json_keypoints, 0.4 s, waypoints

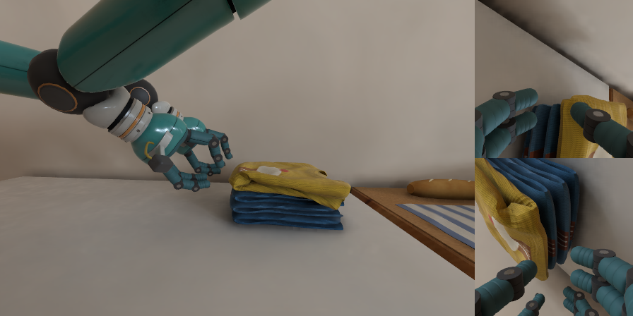R 549 99 898, 61 -55 -57, -5 69 -72, 29, tips 0 -24 146, 12 23 147, -12 22 147. L 674 100 896, 55 -58 -61, 6 -70 72, 29, tips 0 24 146, 12 -22 147, -12 -23 147. Base. Head 6 9. Camera 189 9 978, 98 10 -15, 10 -100 0
{"right": {"points": [475.8, 164.7, 966.6, 550.6, 82.2, 915.6, 547.9, 116.2, 880.3], "thumb": [0.0, -23.6, 145.8], "index": [11.5, 22.8, 146.9], "middle": [-11.5, 22.3, 147.0]}, "left": {"points": [608.1, 169.5, 969.1, 675.5, 83.4, 913.9, 672.5, 117.5, 878.9], "thumb": [0.0, 23.6, 145.9], "index": [11.5, -22.3, 147.0], "middle": [-11.5, -22.6, 147.0]}, "base": [0.0, 0.0, 0.000], "head": [0.098, 0.149]}

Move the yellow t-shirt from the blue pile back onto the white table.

{"right": {"points": [475.2, 167.4, 979.5, 549.7, 88.7, 922.2, 546.7, 125.4, 889.2], "thumb": [0.0, -23.8, 145.8], "index": [11.5, 23.1, 146.9], "middle": [-11.5, 22.5, 147.0]}, "left": {"points": [607.8, 172.8, 981.4, 674.8, 90.1, 920.7, 671.7, 126.5, 887.7], "thumb": [0.0, 23.8, 145.9], "index": [11.5, -22.5, 146.9], "middle": [-11.5, -22.9, 147.0]}, "base": [0.0, -0.1, 0.000]}
